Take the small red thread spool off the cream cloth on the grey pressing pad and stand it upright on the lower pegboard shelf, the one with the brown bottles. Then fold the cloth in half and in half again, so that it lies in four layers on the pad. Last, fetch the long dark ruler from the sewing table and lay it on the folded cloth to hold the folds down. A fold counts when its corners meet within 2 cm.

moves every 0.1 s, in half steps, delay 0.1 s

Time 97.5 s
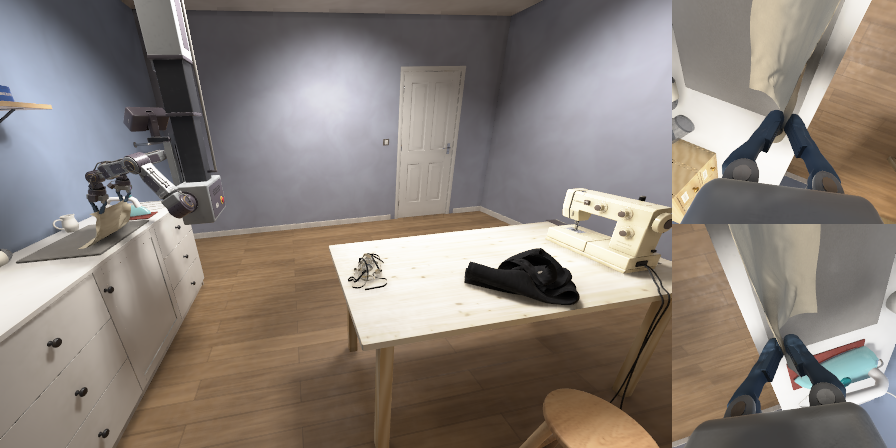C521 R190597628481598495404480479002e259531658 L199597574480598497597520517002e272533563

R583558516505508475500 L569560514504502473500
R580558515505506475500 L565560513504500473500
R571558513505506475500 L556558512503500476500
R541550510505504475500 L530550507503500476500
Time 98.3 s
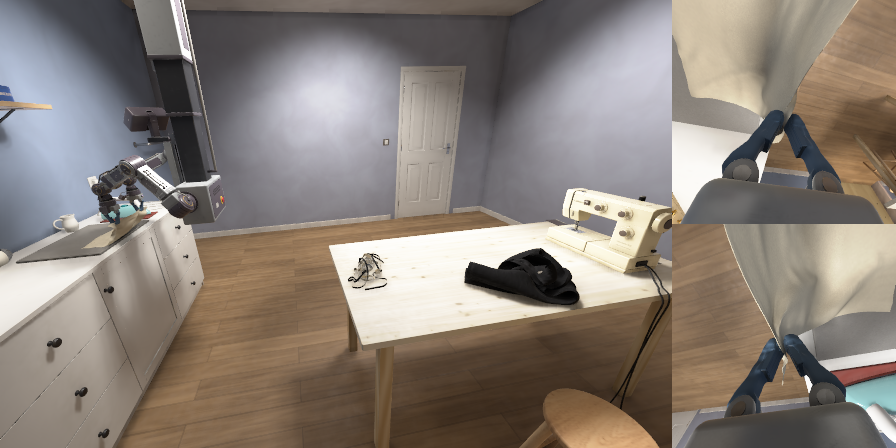C521 R201612631506600501401506484002e253535658 L207612576505600501598494517002e265539562

R458510494500500494500 L467506494500502494500
R478504496 L482504497
R491502499
L497500499500500500500
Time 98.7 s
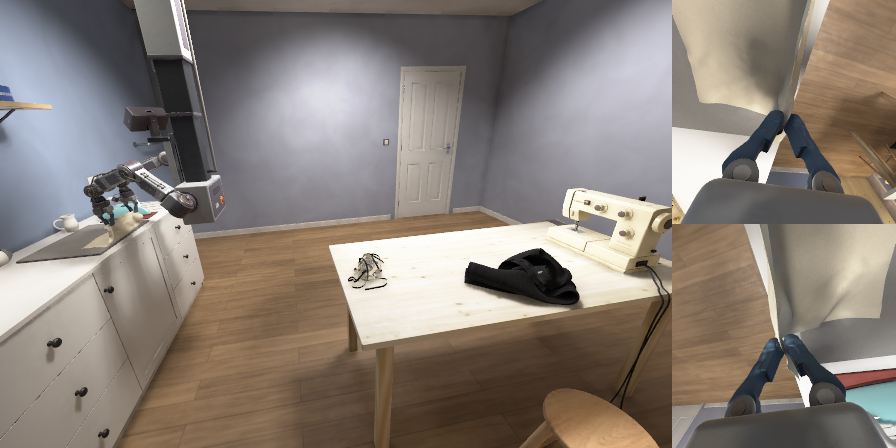C521 R195613630508600501402508484002e249539656 L202613576508600501598491516002e261542564

hold
hold
L500500500
hold
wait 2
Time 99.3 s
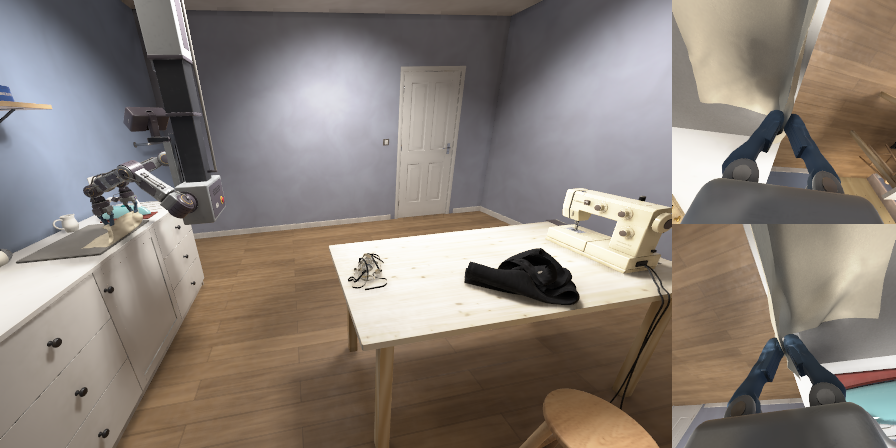C521 R195613630508600501402508484002e249539656 L202613576508600501598492516002e261542564

hold
hold
hold
hold
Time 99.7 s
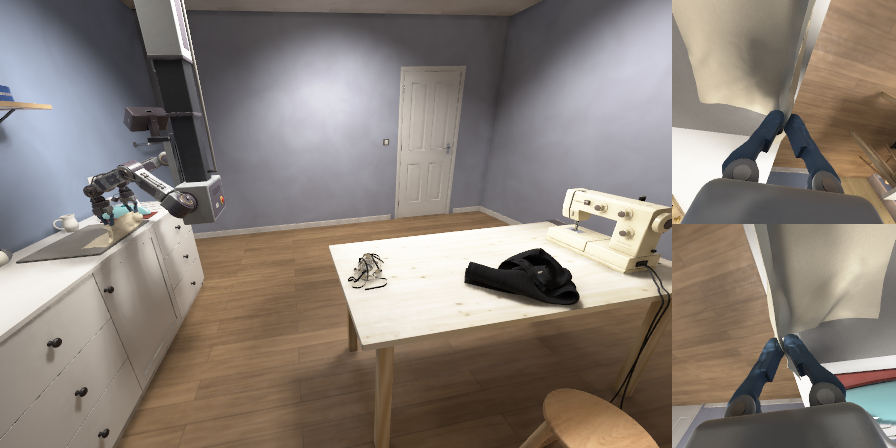C521 R195613630508600501402508484002e249539656 L202613576508600501598492516002e261542564

hold
hold
hold
hold
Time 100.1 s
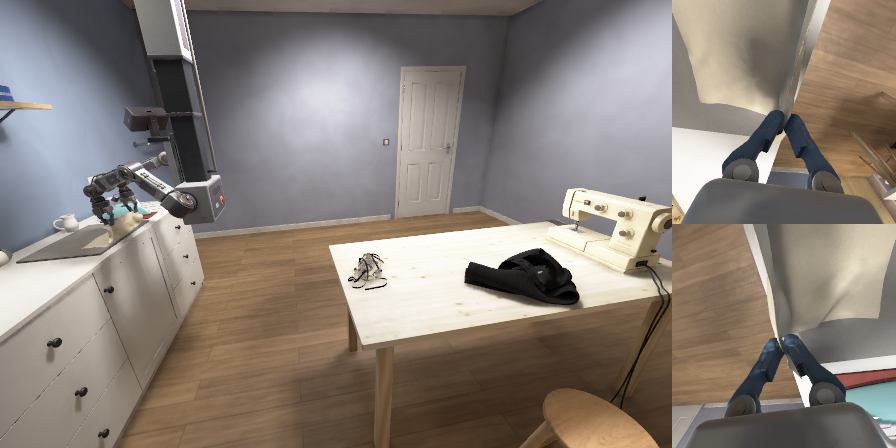C521 R195613630508600501402508484002e249539656 L202613576508600501598492516002e261542564

hold
hold
hold
hold
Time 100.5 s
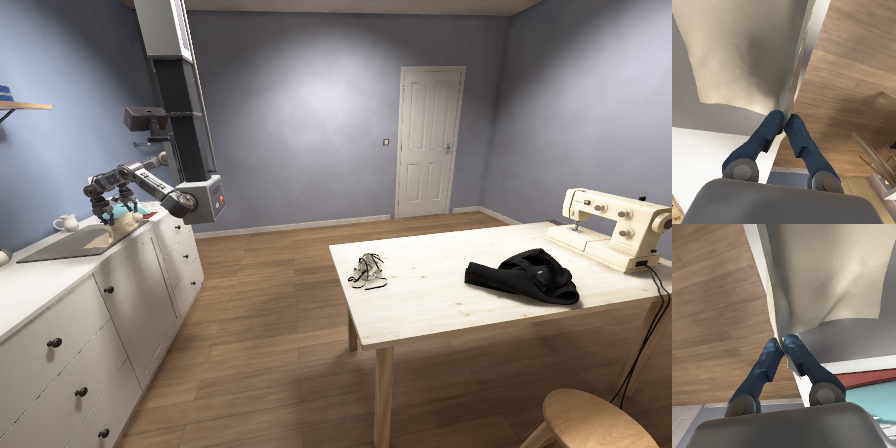C521 R195613630508600501402508484002e249539656 L202613576508600501598492516002e261542564

hold
hold
hold
hold
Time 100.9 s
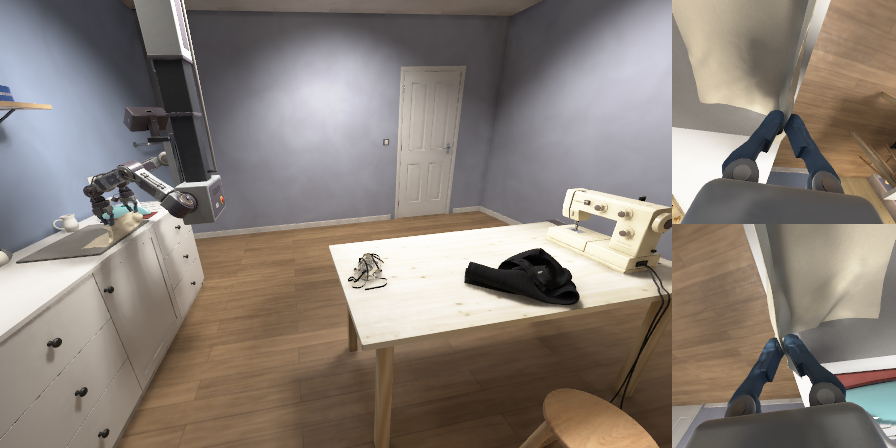C521 R195613630508600501402508484002e249539656 L202613576508600501598492516002e261542564

hold
hold
hold
hold
hold
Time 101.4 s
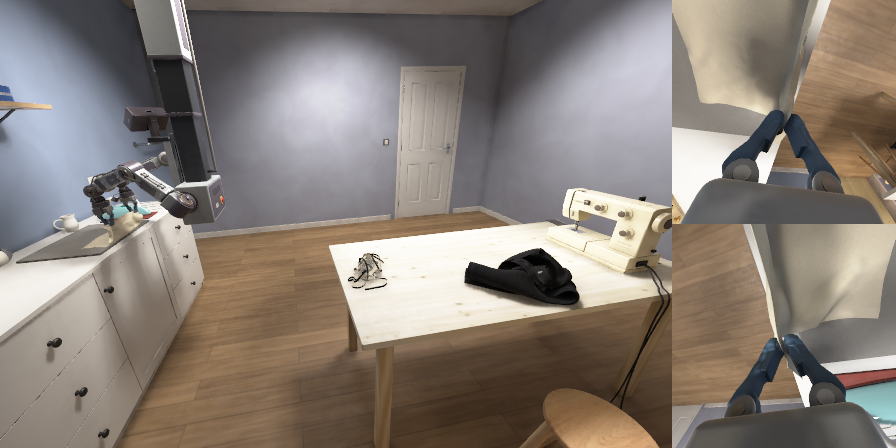C521 R195613630508600501402508484002e249539656 L202613576508600501598492516002e261542564

hold
hold
hold
R496502499499500498500 L496502499
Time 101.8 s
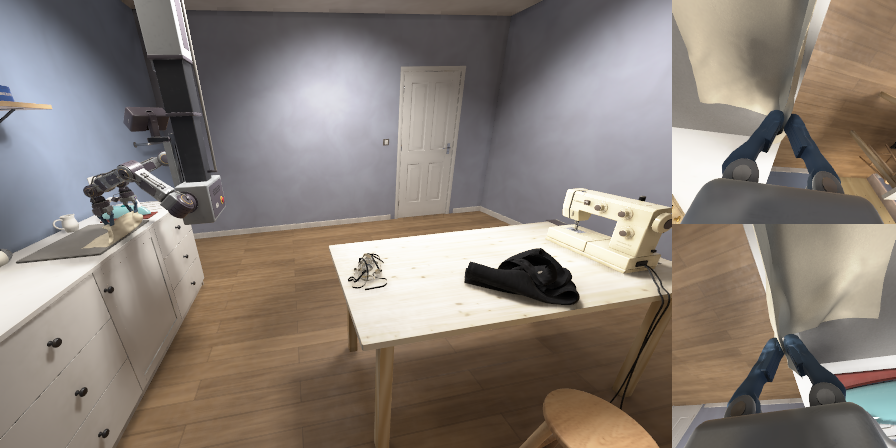C521 R195613630508600501402508484002e249539656 L202613576508600501598492516002e261542564

R487504498 L488504495501500497500
R467510496501500496500 L470508491501500496500
R449514491502500493500 L453514485502500493500
R431522488502500493500 L438520484500500494500
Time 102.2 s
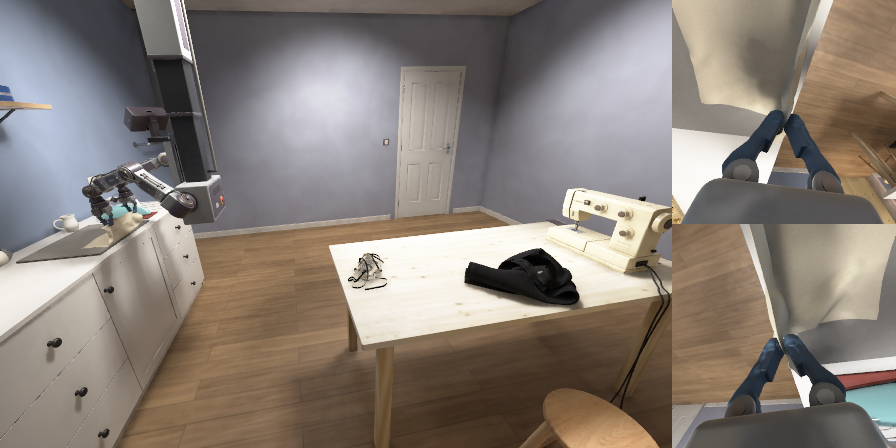C521 R193614630510599501402510484002e245543655 L200614575510599502598490516002e257546565

R420526487 L431528482
R421534489499500503500 L432536484497500505500
R425538488497500511500 L437542486498500515500
R434542489497500518500 L444544488498500520500
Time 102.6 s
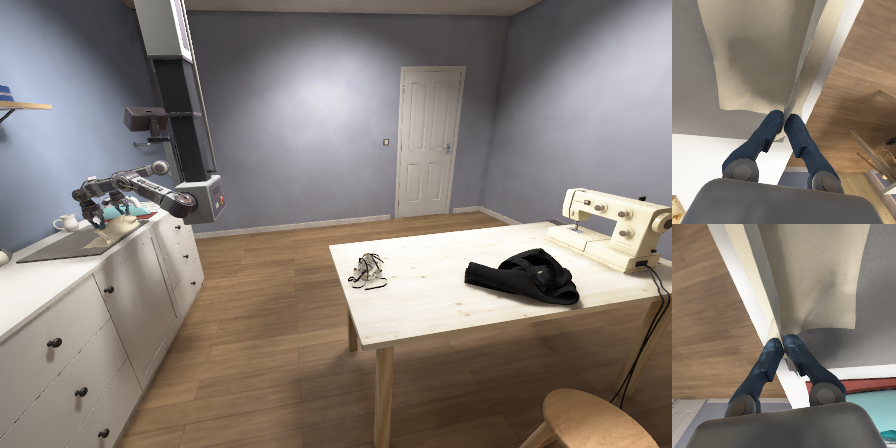C521 R180618628512599502402513484002e236557651 L189618572511599501598489516002e250559567

R442544489496500522500 L451542490498500521500
R453540492498500520500 L460536492497500516500
R465534494 L469530495
R476524497499500509500 L480522498
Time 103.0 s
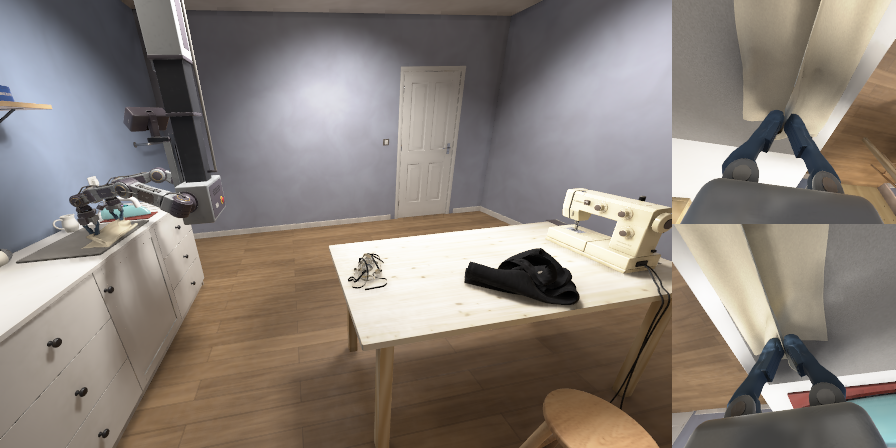C521 R172625626503600500401503484002e233564650 L182625571502600500599498516002e247565567

R485516498499500504510 L489516499499500504508
R487512498498500507508 L489514497500500506500
R484514497499500509518 L484516497499500511518
R480518496498500513500 L480518496498500513500
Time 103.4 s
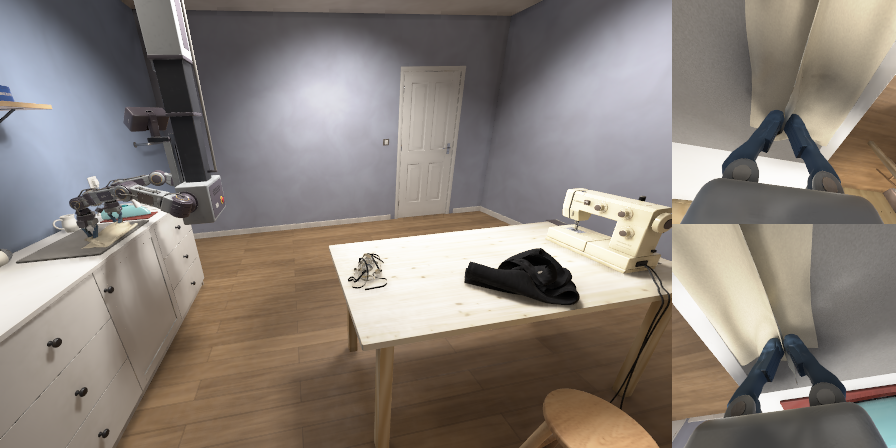C521 R169628626499600500401499483007e232566650 L179628570499600500599501516006e247567567

R478520496498500515520 L478518496498500513521
R478520496498500515500 L478518496498500513500
R480518496498500513517 L480518496498500513509
R484512497499500511500 L485514498499500511500
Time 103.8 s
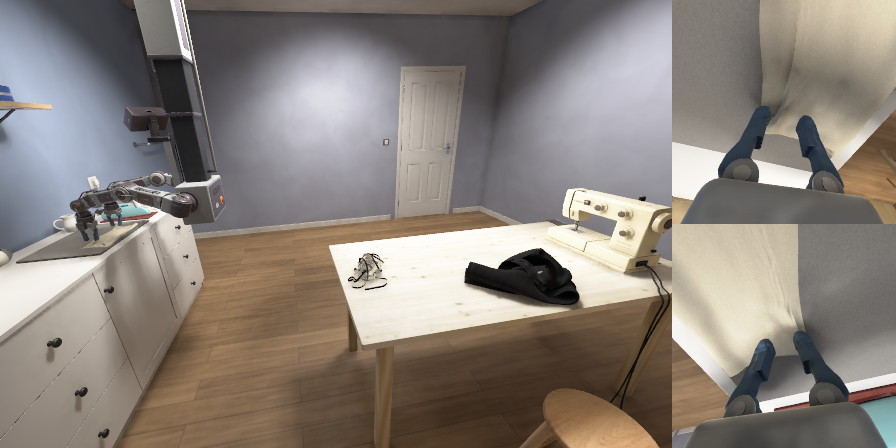C521 R165631625491600499402491483031e232567649 L176631570492600499598508516031e246568567

L491508499
R491502499498500507500 L491502499498500507500
R486498496497500511500 L486498496497500511500
R473494496495500518500 L473492496496500520500
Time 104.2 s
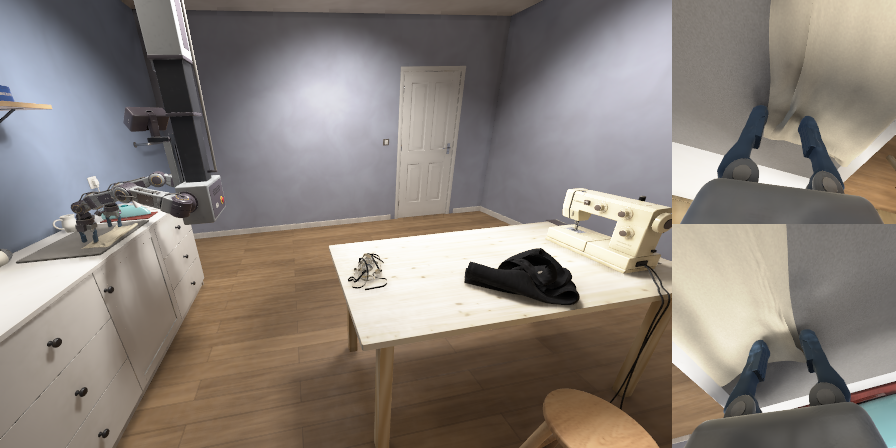C521 R163632624487599498402487484035e232567649 L174632569487599498598513516035e246568566

R467484494495500525506 L467484494498500526510
R473464496496502522500 L473462496496500522500
R489444497498504515515 L493440498498500513527
R513438502499514503500 L532430500501500496500
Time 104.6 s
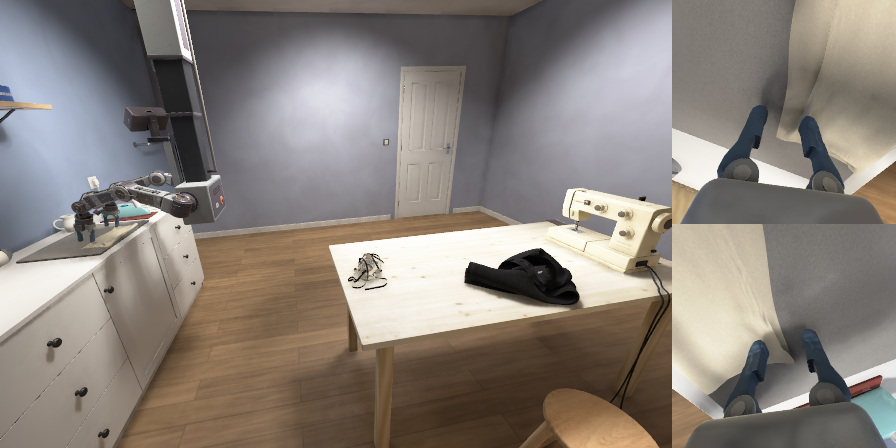C521 R159627624475597496404475485048e233564649 L170627568475597496596525515046e247564566

R535444506499524492510 L566430502504500480526
R553454508498534482500 L595434503506500467500
R564462509497540478513 L607440506506500460500
R569468512497542476500 L594452506506500465500
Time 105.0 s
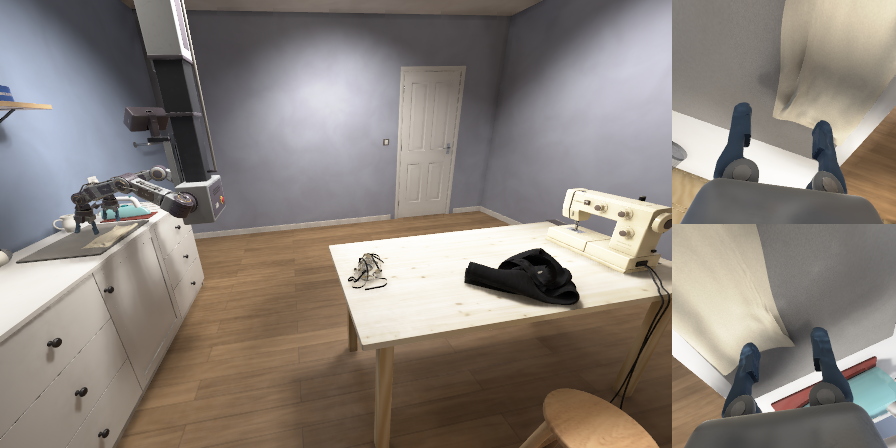C521 R164620625479598498402479497059e237556650 L180618569485599498598515516072e253552565

R569470512498544475510 L571466505504500472500
R569470512498544475500 L543482503
R564470509498542475500
R553476508498534480500
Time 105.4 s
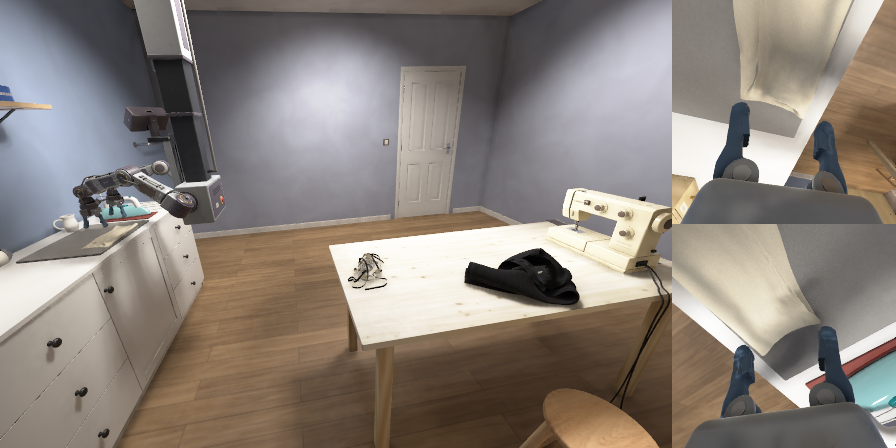C521 R175615627491600500403491521072e241549652 L190612570499600500599501516072e257547564

R540482506499526484500
hold
hold
hold
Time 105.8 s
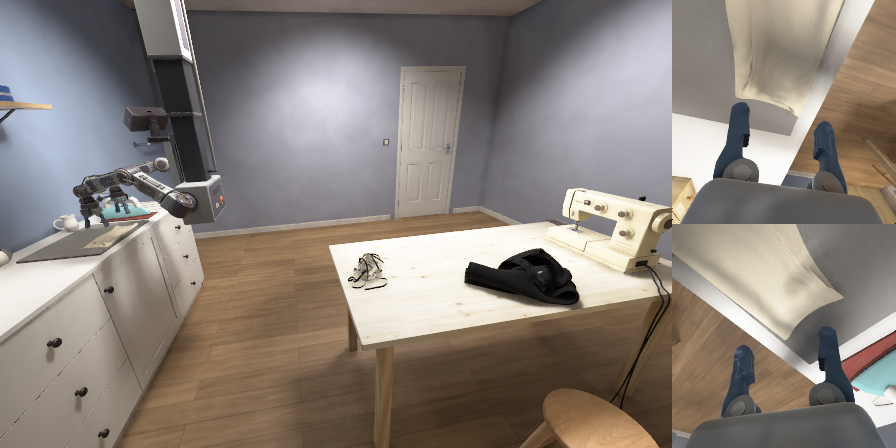C521 R181612628499600500406499535072e242547653 L191612570500600500599500516072e257547564

R502500499
hold
hold
B500500504
B500500514
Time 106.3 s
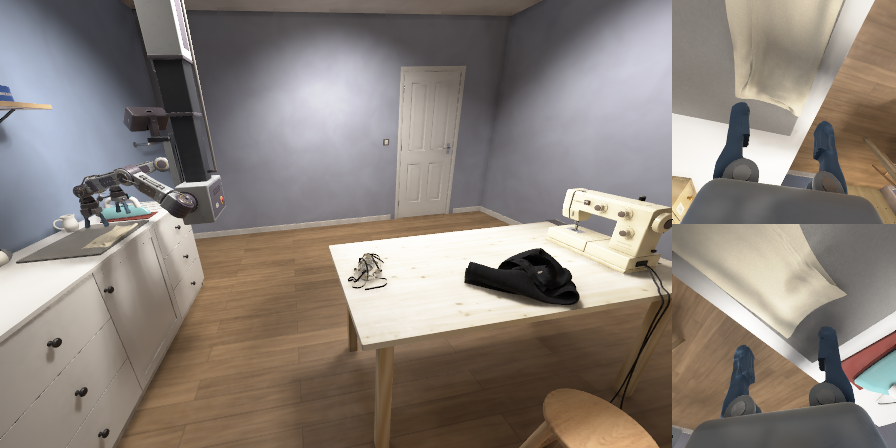C521 R181612627500600500406500535072e242547653 L191612570500600500599500516072e257547564

B500500529
B500500544
B500500556
B500500566
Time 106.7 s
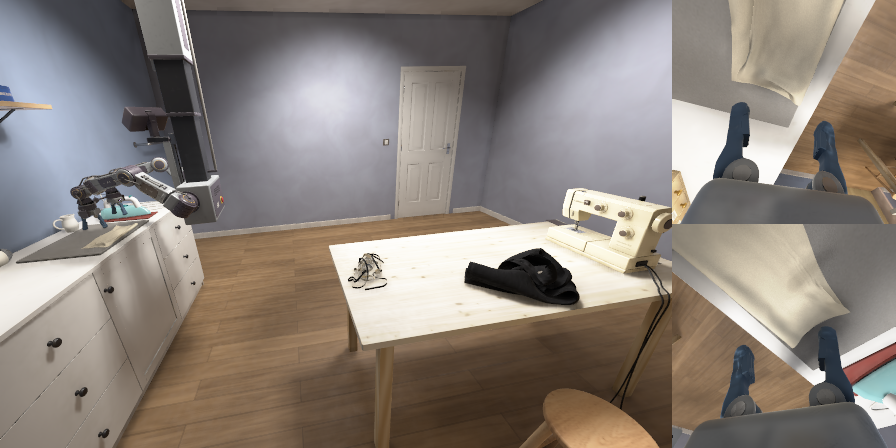C521 R181612615500600500403500526072e238547645 L196612559500600500597500525072e263547559

B500500572
B500500575
B500500575
B500500571
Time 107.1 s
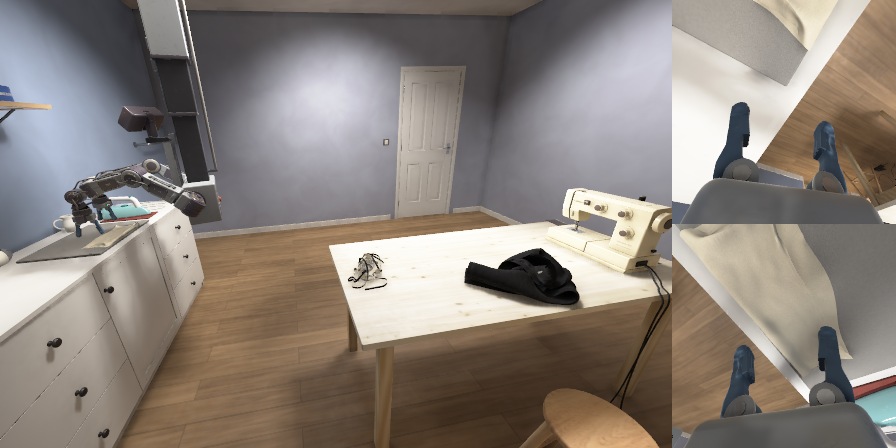C521 R185612589500600500400500505072e234547629 L211612536500600500589500545072e277547550

B500500563
B500500551
B500500538
B500500524
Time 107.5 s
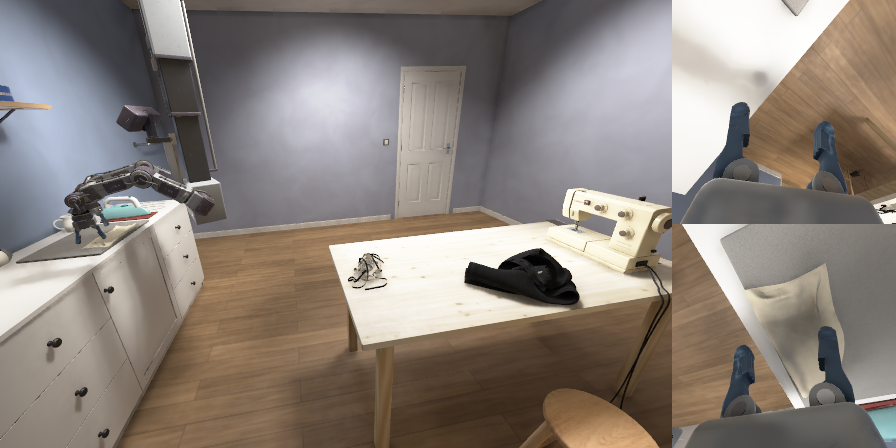C521 R192612568500600500401500488072e234547618 L227612521500600500580500560072e288547546

hold
hold
hold
hold
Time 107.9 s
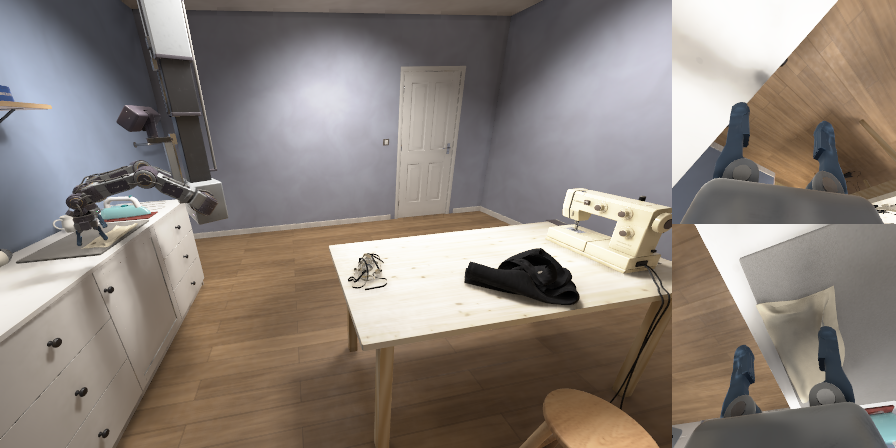C521 R193612565500600500401500485072e234547617 L229612519500600500579500562072e289547546

hold
R500500500500502500497
R498502501500508500493
R497506499500518500500
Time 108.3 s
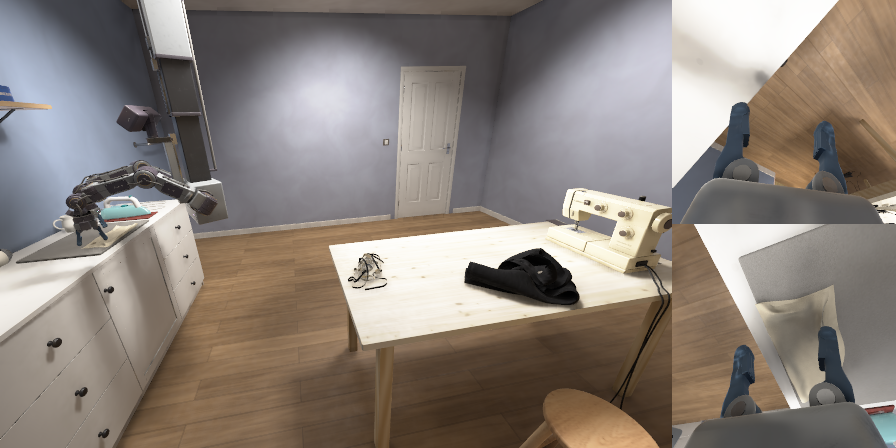C521 R193612565500600500401500486072e234547617 L229612519500600500579500562072e289547546

R496510499500528500489
R495514497500538500500
R493516498501544502496
R493516498501548502500
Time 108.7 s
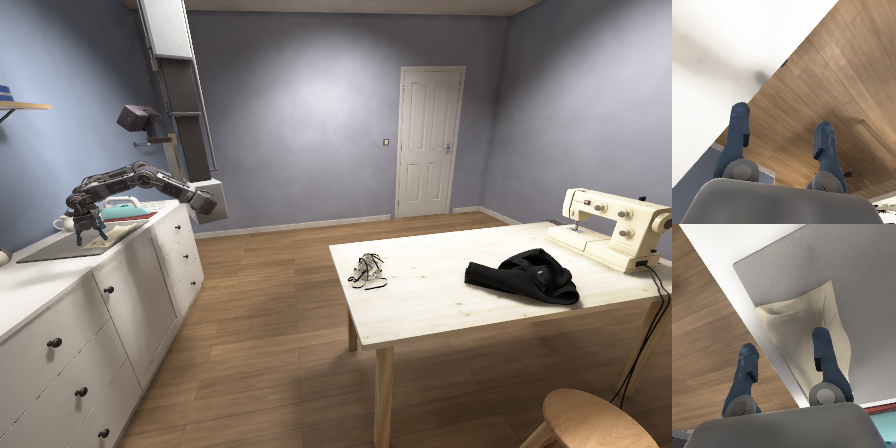C521 R192614565500600500400500501059e233548616 L229612519500600500579500562072e289547546

R495516497501550502497
R495516497500550500500
R493518498500550500496
R493518498500550500500
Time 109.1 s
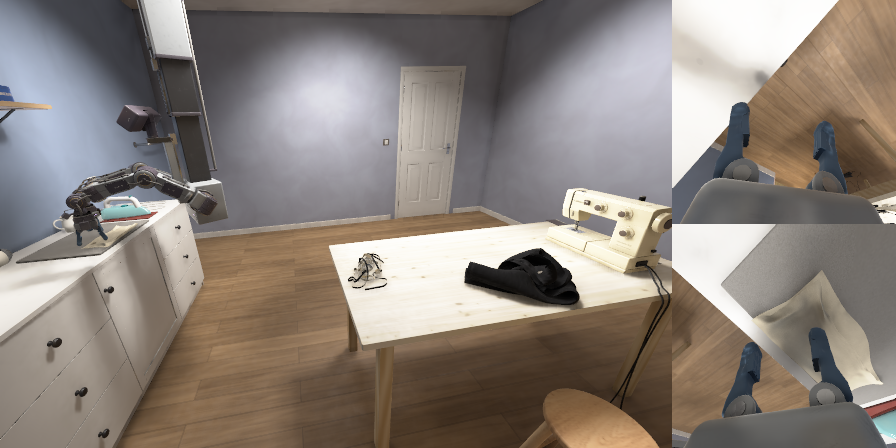C521 R191616564499600501404499529052e231550615 L229612519500600500579500562072e289547546

R493518498501550502496
R493518498503550501500
R493516498503548501496
R492516496500548500500
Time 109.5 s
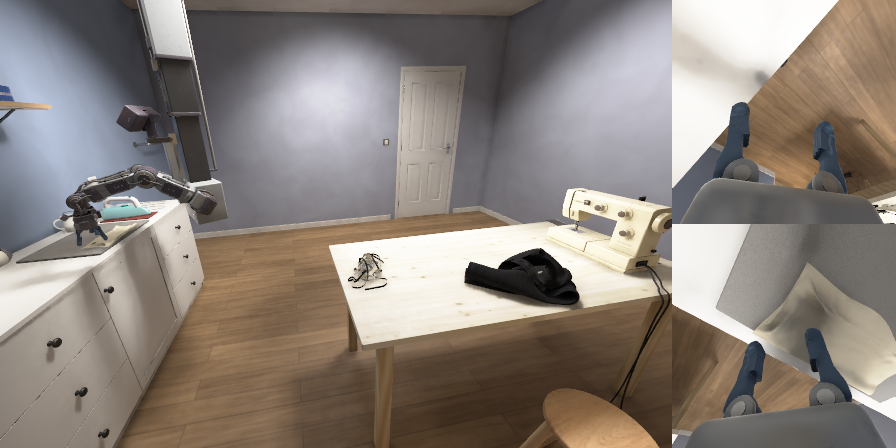C521 R190619564499600501416498554044e230553613 L229612519500600500579500562072e289547546

R494516495500548500496
R495518497500550500500
R495518497501550502496
R493518498501550502500
